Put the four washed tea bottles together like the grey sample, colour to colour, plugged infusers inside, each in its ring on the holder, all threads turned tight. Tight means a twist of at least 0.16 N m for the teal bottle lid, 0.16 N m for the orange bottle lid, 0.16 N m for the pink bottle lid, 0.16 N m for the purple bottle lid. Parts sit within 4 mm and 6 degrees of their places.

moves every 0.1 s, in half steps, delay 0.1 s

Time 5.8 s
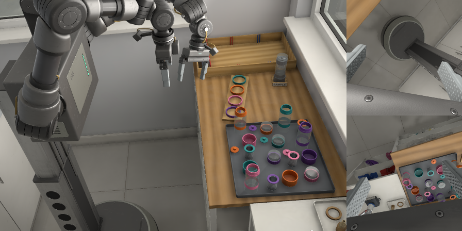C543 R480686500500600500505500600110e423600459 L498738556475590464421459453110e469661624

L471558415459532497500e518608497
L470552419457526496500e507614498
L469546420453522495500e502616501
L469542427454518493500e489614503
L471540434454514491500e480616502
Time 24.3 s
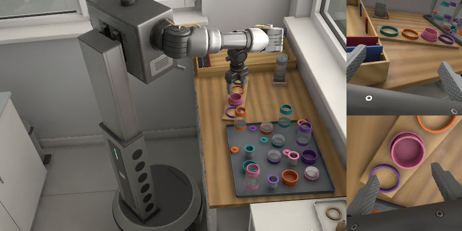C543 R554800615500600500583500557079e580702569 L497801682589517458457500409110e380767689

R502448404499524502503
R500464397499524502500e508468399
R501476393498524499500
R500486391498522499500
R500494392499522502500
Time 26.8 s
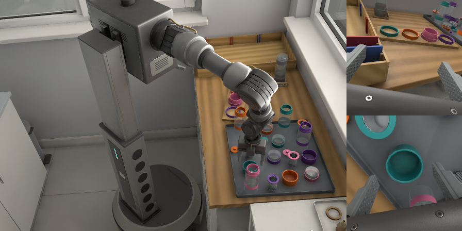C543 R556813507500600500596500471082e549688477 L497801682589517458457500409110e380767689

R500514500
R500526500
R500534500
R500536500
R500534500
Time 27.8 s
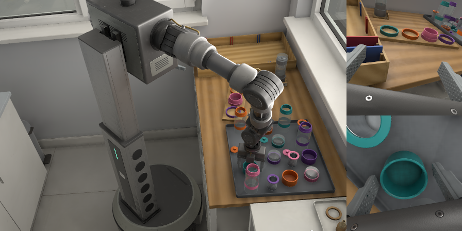C543 R556823507500600500596500471082e556695483 L497801682589517458458500409110e380767689

R500500500
hold
hold
hold
hold
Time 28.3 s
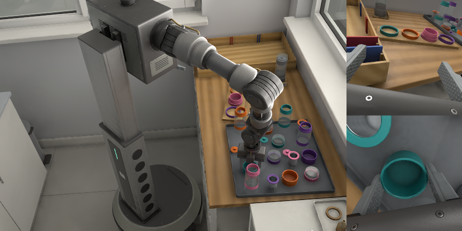C543 R556823507500600500596500471062e556695483 L497801682589517458458500409110e380767689

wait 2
R500472500
R499442502500502500500
R500416506500508500500
R499404516500514500500
R501402536500518500500
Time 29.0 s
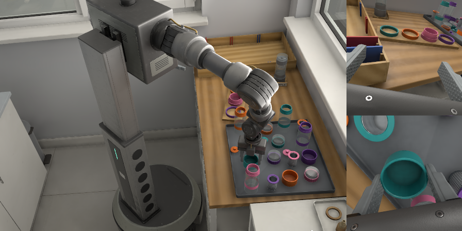C543 R556810508500600500594500467062e550688477 L497801682589517458457500409110e380767689

R503410554500518500500
R506422571499520502500
R506434584499520502500
R507448595497520501500
R507456601498520499500
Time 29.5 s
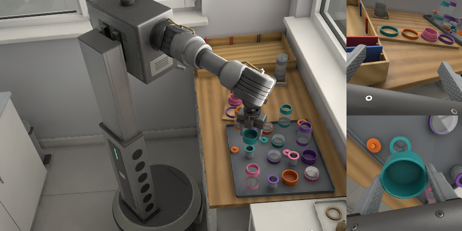C543 R557788525500600501587500451062e546683474 L497801682589517458458500409110e380767689

R505466605500520500500
R507474606499520502500
R507480607499520502500
R504484609500520500500e574522608
R504488609500520500500e569504617
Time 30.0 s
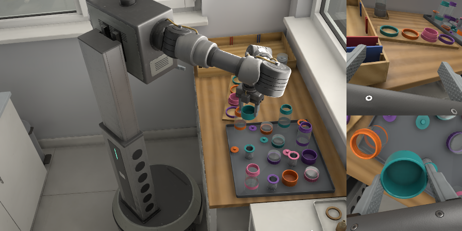C543 R559780553500600500576500435062e565692494 L497801682589517458458500409110e380767689

R507490607500520500500e561486623
R506494609500520500500e552474629
R506498609500520500500e542466628
R507502607500520500500e531468624
R507504607503520499500e518482619
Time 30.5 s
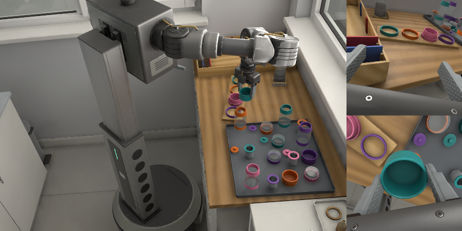C543 R560779583500600500563500422062e581688528 L497801682589517458458500409110e380766689

R505508605503518499500
R505510607502518501500
R505514605500520500500
R507514607500520500500
R507518607500520500500
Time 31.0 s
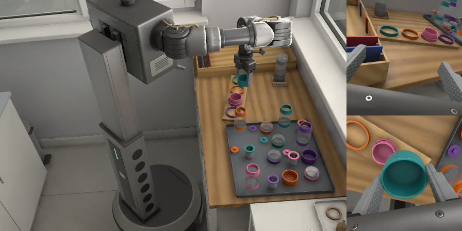C543 R562782611500600500548500412062e583688558 L497801682589517458458500409110e380767689

R505520605501520498500
R505524605503520499500
R507528601503518499500
R507534601501518498500
R505538601500520500500
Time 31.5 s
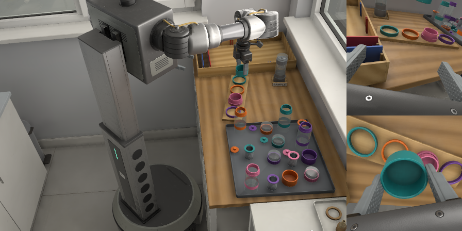C543 R564788640500600500531500405062e576693584 L497801682589517458458500409110e380767689

R506544597500520500500
R506554590501520498500
R505566569501518498500
R504574546503514499500
R503572522503508499500
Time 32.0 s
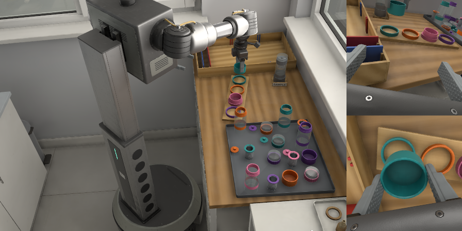C543 R565803663499600499514499401062e560704608 L497801683589517458458500409110e380767689

R504560506
R503536499
hold
R501500498
hold
hold
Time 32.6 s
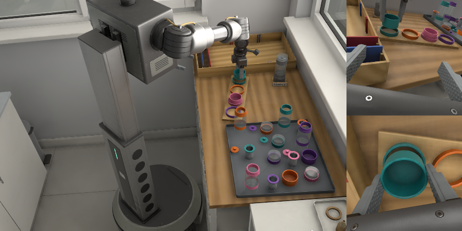C543 R565813665500600500511500401062e552713613 L497801682589517458458500409110e380767689

hold
R500514500
R497530501
R497536501
R500530500
R501520498
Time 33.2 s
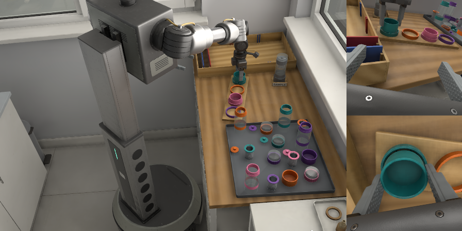C543 R565818665500600500511500401062e549717615 L497801682589517458458500409110e380767689

hold
hold
hold
R500500500500500500517
hold
hold
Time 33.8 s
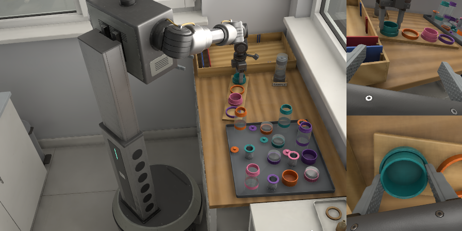C543 R565821665500600500512500401062e547719615 L497801682589517458458500409110e380767689

hold
hold
hold
R500496500
R500472500
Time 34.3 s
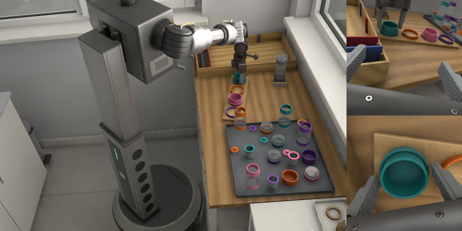C543 R565821665500600500511500401079e547719615 L497801682589517458458500409110e380767689

R501444496
R504420480e566436465
R507410460
R512420432
R515436410
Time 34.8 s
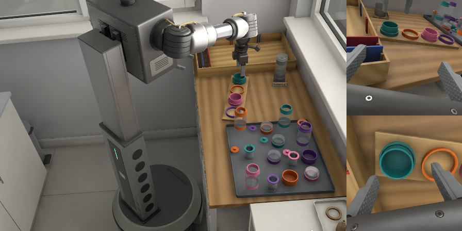C543 R566803659500600501511501401079e560707607 L497801683589517458457500409110e380767689

R517454398
R519466392
R517476390
R518480388497500501503
R518488388
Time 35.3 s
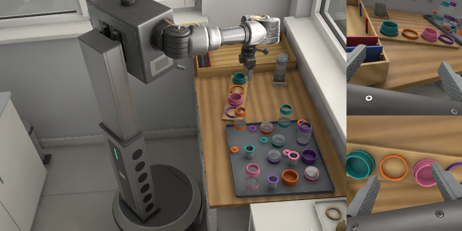C543 R571792631500600501511501401079e577698580 L497801682589517458457500410110e380767689

R520492389e522484394
R518494388e515486396
R518496388e508488391
R519500386500500500500e501490387
R518502388
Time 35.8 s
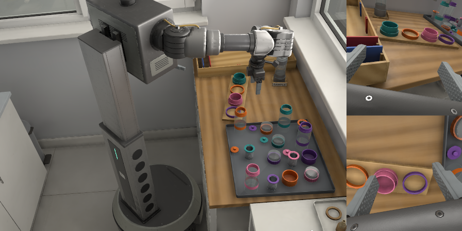C543 R576791601500600500511500401082e583695551 L497801682589517458457500409110e380767689

R519504391
R520504389
R517506390
R517508390
R517512390
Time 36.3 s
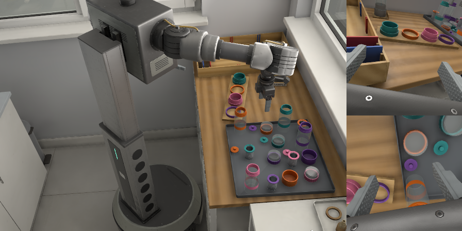C543 R581792571500600500511500401082e578693521 L497801682589517458457500409110e380767689

R519512391
R519512391
R520514389
R517518390
R519518391
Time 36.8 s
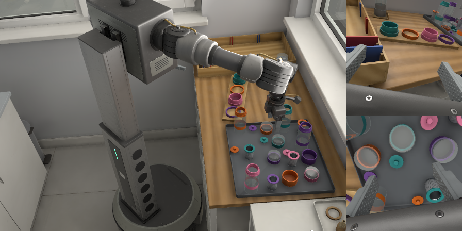C543 R586796541500600500511500401082e567692497 L497801682589517458457500409110e380767689

R519520392
R519522392
R519526392
R519528392
R518534394
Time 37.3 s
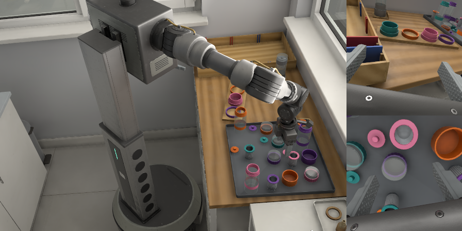C543 R591802512500600500512500401082e557690484 L497801682589517458457500409110e380767689

R517538404
R512542424
R508540450
R504524476
R502508494
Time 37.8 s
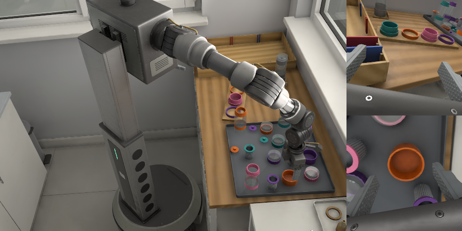C543 R595812491500600500512500401082e557692484 L497801682589517458458500409110e380767689

hold
hold
hold
hold
R500512500
R498524499
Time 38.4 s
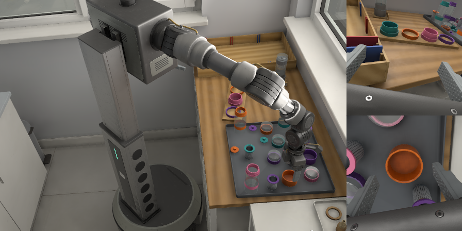C543 R595813491500600500511500401082e557693485 L497801682589517458458500409110e380767689

R498534499
R500538500
R500534500
R498526499
R498514499
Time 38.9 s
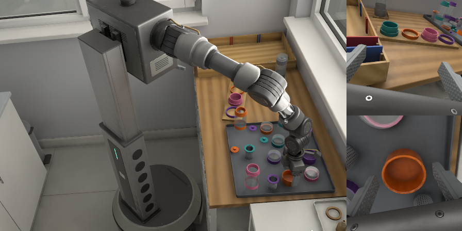C543 R595821491500600500511500401082e561698489 L497801682589517458458500409110e380767689

R500504500
hold
R500500500500500500470
hold
hold
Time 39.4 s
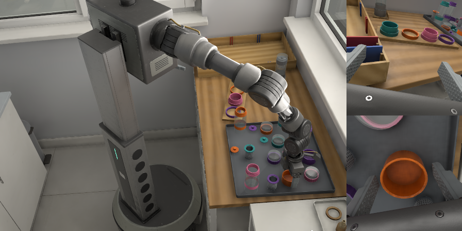C543 R595823491500600500511500401082e561700490 L497801682589517458458500409110e380767689

hold
hold
hold
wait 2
R500472500
R499444504
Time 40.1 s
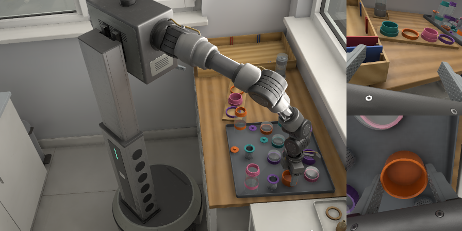C543 R595823491500600500511500401063e561700490 L497801682589517458458500409110e380767689

R495426515
R492424531500498500500
R488432557
R482444580499496502500
R479458596
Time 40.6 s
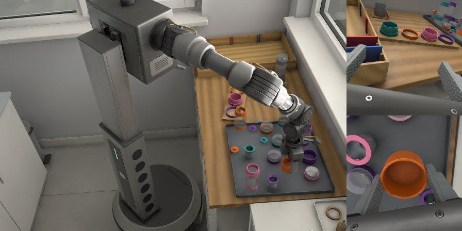C543 R593806498501600500512500401063e555690482 L497801682589517458457500409110e380767689

R479468603500498500500
R476474604500498500500
R476478604502496501500
R476484606
R476488604499496502500
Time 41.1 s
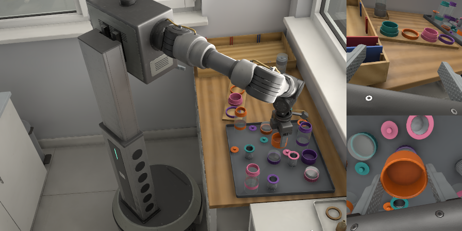C543 R587797525501600500515500401063e558690485 L497801682589517458458500409110e380767689

R476488604e546512559
R476490604500498500500e547508568
R476492606500496500500e547510574
R474494605e545512580
R474496603502498501500
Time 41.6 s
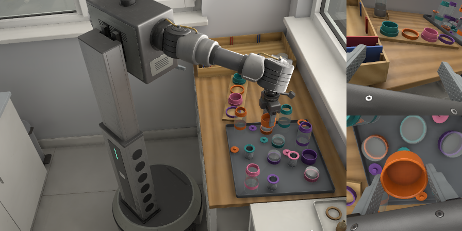C543 R581794553500600500518500402063e570693502 L497801682589517458458500409110e380767689

R476498606502496501500
R476500606
R476500606500498500500
R474502605500498500500
R474504605500496500500e517510609
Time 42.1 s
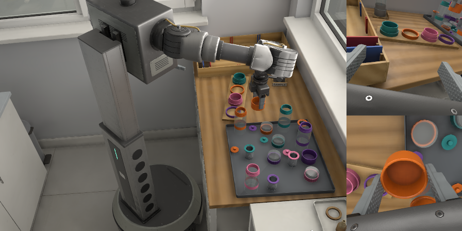C543 R574793581500600500521500402063e580698527 L497801682589517458458500409110e380767689

R476506606500496500500
R476506604
R476510604500498500500
R476512604500496500500
R476514604
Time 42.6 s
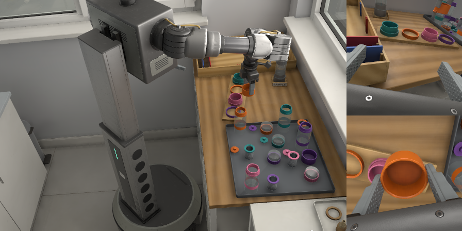C543 R567795610500600500523500403063e581702557 L497801682589517458458500409110e380766689

R475516601503496499500
R476524597
R478530592501496498500e465516594
R485538571
R491546546
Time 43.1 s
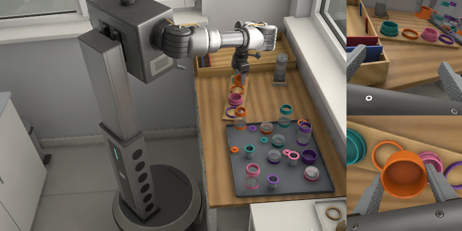C543 R561801637500600500526500404063e574707584 L497801682589517458458500409110e380767689

R496552520
R499552504
R501532498502500501500
R501512498
hold
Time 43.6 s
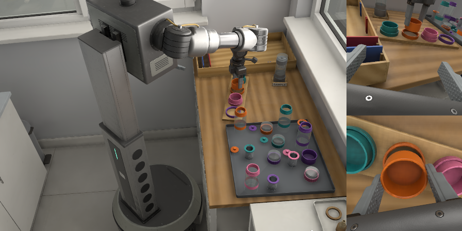C543 R559813643500600500527500404063e568714591 L497801682589517458458500409110e380767689

hold
R498514499
R498528499
R498534499
R500530500
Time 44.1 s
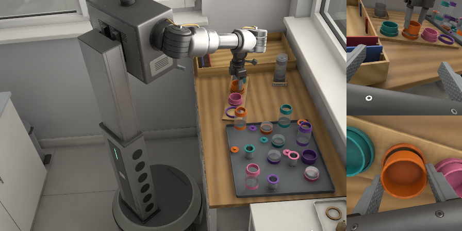C543 R559817643500600500527500404063e567716591 L497801682589517458458500409110e380767689

R500520500
hold
hold
hold
R500502500500500500517
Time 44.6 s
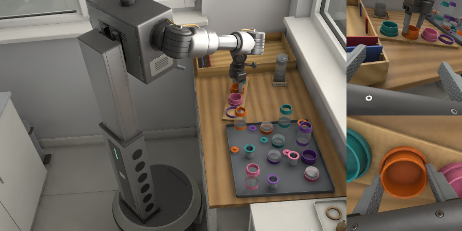C543 R559821643500600500527500404063e566719592 L497801682589517458458500409110e380767689

hold
hold
hold
R500494500
R500470500
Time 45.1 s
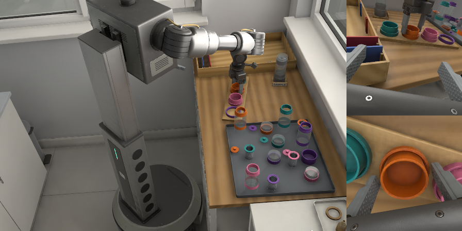C543 R559821643500600500527500404080e566719592 L497801682589517458458500409110e380767689

R503442497500502500500
R510422482500514500500
R518414464500528500500
R530420440500536500500
R538432424500538500500e541444425
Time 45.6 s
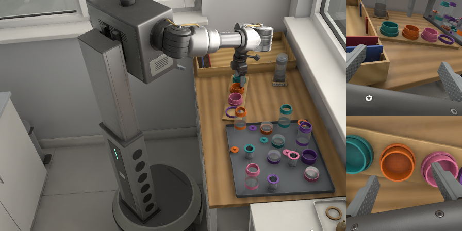C543 R562803638500600501513501401080e572710585 L497801683589517458457500409110e380767689

R543442413497538501500e537440420
R545450409497538501500e531452407
R545458407499538502500e524454407
R546460406500538500494e518454407
R546464404500538500500e510462404
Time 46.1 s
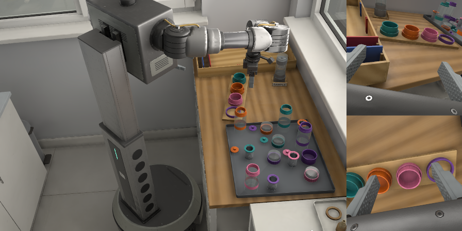C543 R574789614500600500478500403080e582697562 L497801682589517458457500409110e380767689

R549468402499538502500
R550472401499538502500
R549474402498538499500
R547478402498538499500
R550480401500538500500
